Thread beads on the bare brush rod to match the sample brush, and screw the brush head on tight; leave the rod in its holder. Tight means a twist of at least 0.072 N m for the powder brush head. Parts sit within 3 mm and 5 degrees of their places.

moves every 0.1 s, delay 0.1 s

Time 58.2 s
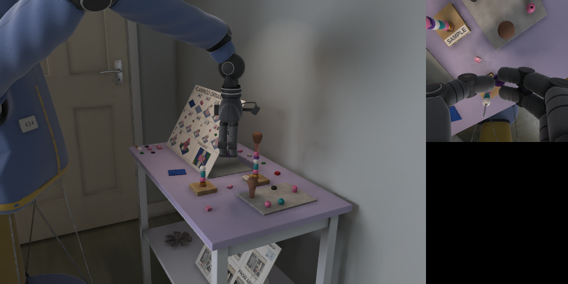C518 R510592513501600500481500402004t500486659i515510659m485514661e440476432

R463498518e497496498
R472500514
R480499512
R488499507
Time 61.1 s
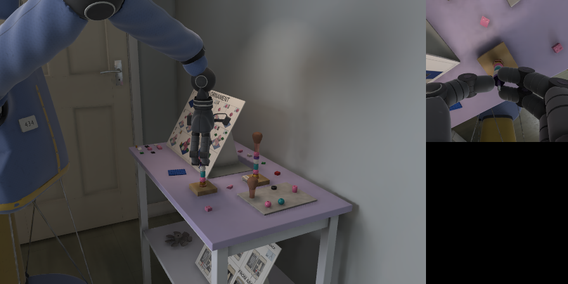C518 R494604521500600500482500402004t500485659i515510660m485513661e444482431

hold
R499499501
hold
Rt500502499
R499499501500499500500t500501500m500499499
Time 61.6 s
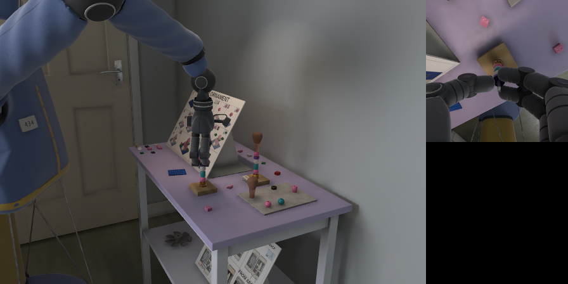C518 R494604521500600500482500402004t500485659i515510660m485513661e444482431

R499499501500498500500t500499500i500501500m500501500
R499498501500497500500t500498500i500503500m500503500
R499497501t500496500i500504500m500504500
R499489501t500494500i500507500m500506500e496493502
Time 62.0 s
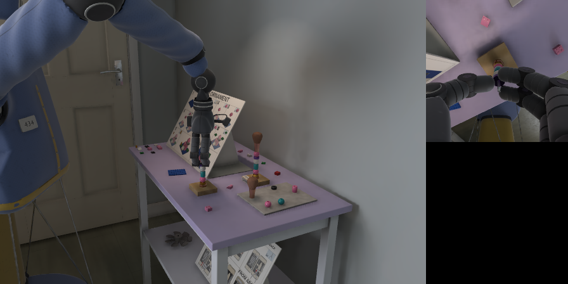C518 R494604521500600500485500401007t500484659i515512660m485515661e443482431

R501480500t500494500i500508500m500505500
R511472494
R523472485
R535482477
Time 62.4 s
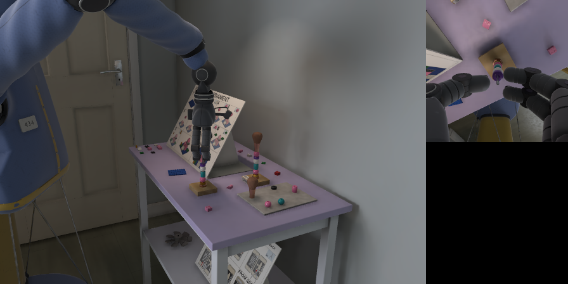C518 R497595519500600500485500401019t500478659i515519660m485520661e440476431

R542496473i500501500m500500499
R545507472499501500500
R545513473e510513505
R543518473499501499500t500501500e512515505
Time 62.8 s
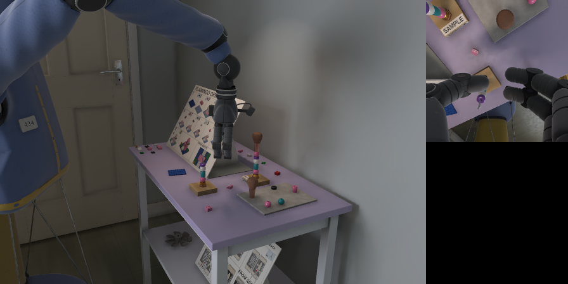C518 R515595507499600500484500401021t500477659i515520660m485520660e442480432

R541522473e514519505
R541525474500501498500e516522505
R539526476
R531526480499501499500
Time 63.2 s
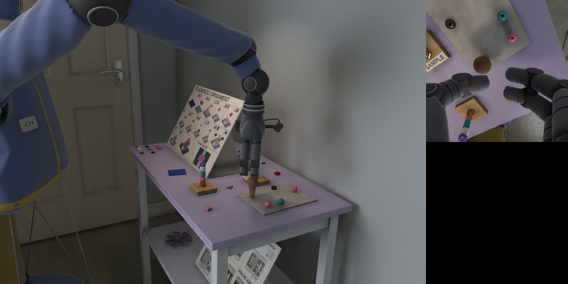C518 R534604495499600500483500401020t500478659i515521660m485520660e448488434

R521526486499501499500
R512521493
R504515497
R500507500
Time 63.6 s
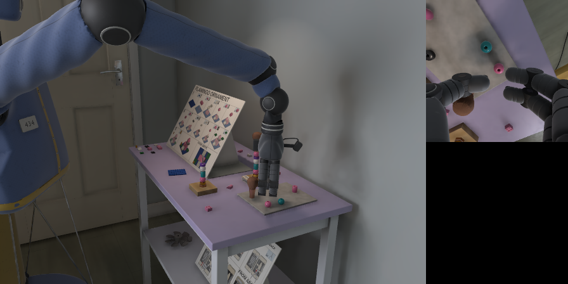C518 R542615489499600500482500402020t500478659i515521660m485520660e452494435

R499502501
hold
hold
R500506501
